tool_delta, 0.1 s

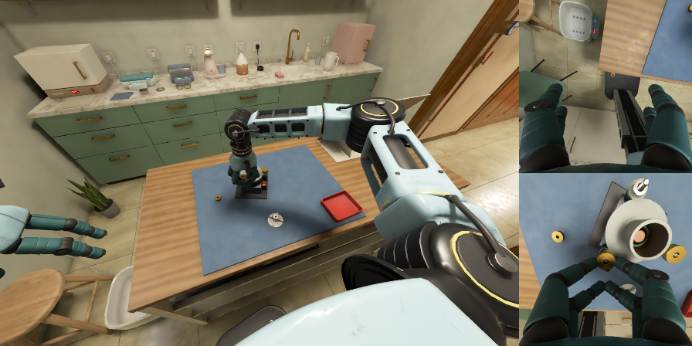R -52 466 404, 0 100 -1, 93 0 38, 18, tips 19 -16 130, 19 18 131, -19 5 127, -19 -7 127. L -330 289 83, 0 100 0, 88 0 47, 112, tips 19 66 131, 19 -66 131, -19 -66 131, -19 66 131. Base. Head -28 47. Camera 585, 0 73 69, 100 0 0

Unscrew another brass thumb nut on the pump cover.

R503497500501501513502t500498500i500502500m500502500r500498500 L501500500500500500500 E501500
